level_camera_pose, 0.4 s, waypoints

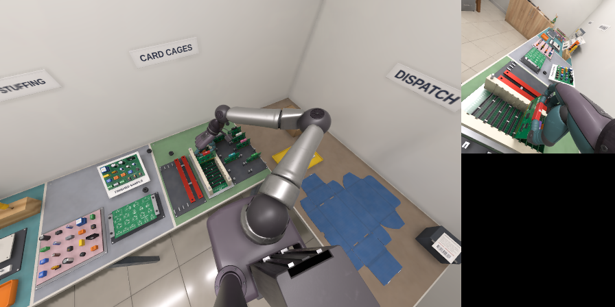R -125 663 434, -1 100 -2, -88 -2 -48, 22, tips 17 21 107, 17 71 107, 6 45 62, -10 43 56, -22 42 51. Base. Camera 824, 0 84 55, 100 0 0
R469666359499600498412498452022t500500500i500500500m500500500r500500500l500500500 B500500500

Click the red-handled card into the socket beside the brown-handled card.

R468671359498600499412498452007t500507498i501493498m500499501
